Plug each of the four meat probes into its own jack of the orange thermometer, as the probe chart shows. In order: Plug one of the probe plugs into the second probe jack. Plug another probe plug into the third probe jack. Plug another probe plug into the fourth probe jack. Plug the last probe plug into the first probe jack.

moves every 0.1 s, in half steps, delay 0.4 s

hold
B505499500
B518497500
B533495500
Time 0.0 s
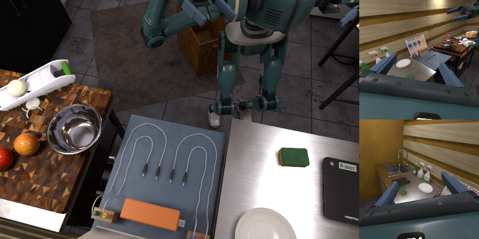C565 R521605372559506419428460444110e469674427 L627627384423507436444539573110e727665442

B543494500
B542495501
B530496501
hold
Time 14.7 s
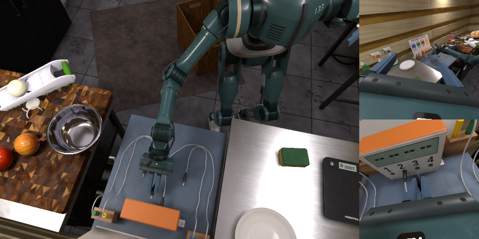C565 R470713282482559422402500522011e490702397 L627627365423507436443539573110e726665423

hold
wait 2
R500500493
R498500487
R499500484
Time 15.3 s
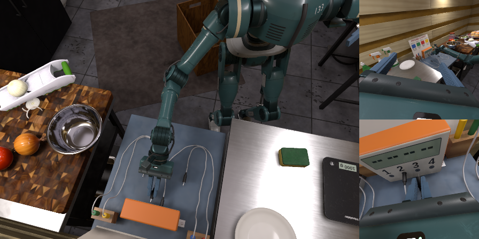C565 R470714280482559421402500522011e491701395 L627627365423507436443539573110e726665423

R497500485
R498498482
R497500478
R496500476
R496500476
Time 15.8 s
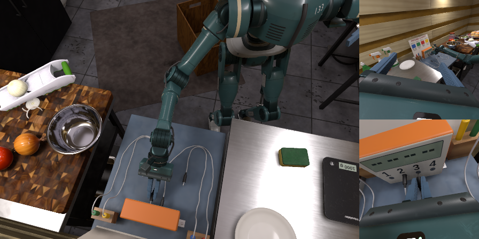C565 R469714278482559422403500522011e492701393 L627627365423507436443539573110e726665423

R497498478
hold
hold
hold
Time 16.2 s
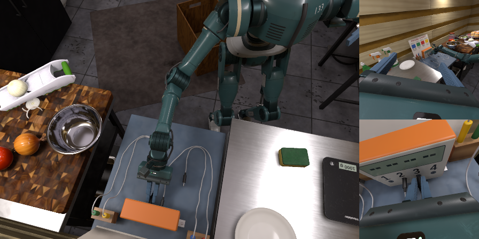C565 R468714276482560422403500523011e493699390 L627626365423507436444539573110e726665423

R501500494
R503500501
R504500502
hold
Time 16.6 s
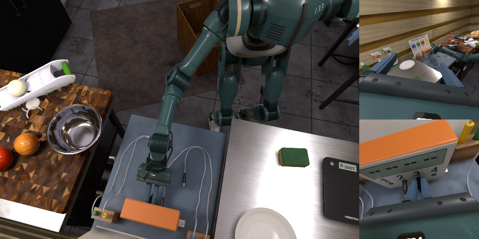C565 R468714274482561423403500523011e493698388 L627627365423507436444539573110e726665423

R504500502500500500500
hold
hold
R504500502500498500510
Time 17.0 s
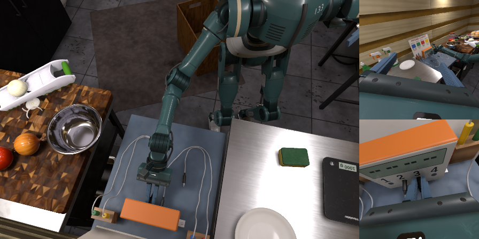C565 R468714274482559422403500523011e493699389 L627627365423508436443539573110e726665423

hold
hold
hold
hold
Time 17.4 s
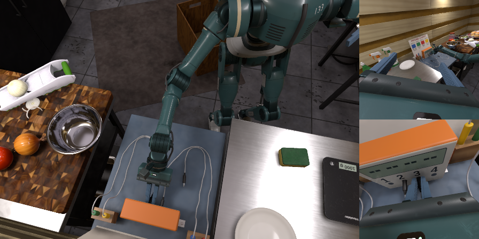C565 R468714274481559422403500523011e493699389 L627627365423508436443539573110e726665423

hold
R501472516500502500515
R500450533e484502523
R493456558e474510544
R483478579e465514566
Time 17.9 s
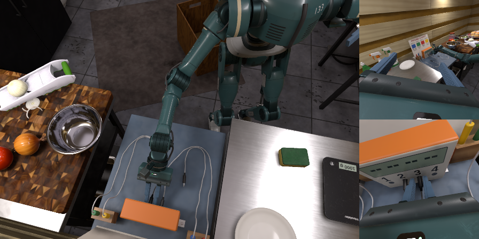C565 R468714275482559421403499522021e493699390 L627627365423507436444539573110e726665423

R474498591e461516586
R469506595499500498500e467516594
R469512598e475518596
R470512592
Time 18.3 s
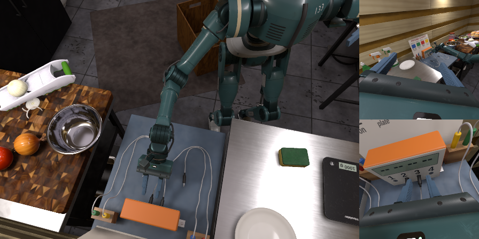C565 R468707281481559421403499523036e490700395 L627627365423507436443539573110e726665423

R478510565
R487508535
hold
R498504504
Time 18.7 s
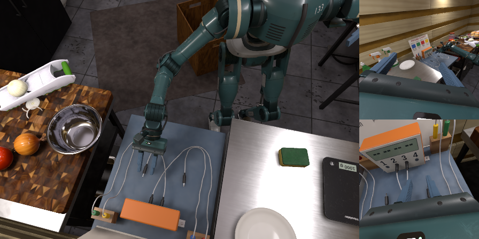C565 R463707301482559421403500523036e483703414 L627627365423507436444539573110e726666423

hold
hold
hold
hold
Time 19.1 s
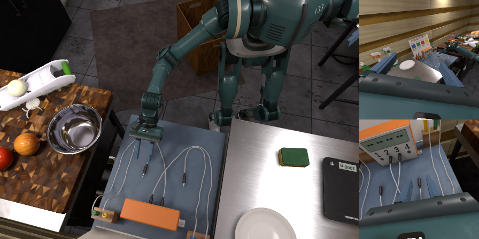C565 R461708310482559421403500522036e482705423 L627627365423507436444539573110e726666423

hold
R504530481498504501484
R507556464498506501500
R506562465
R502546477500502500500
R501530490
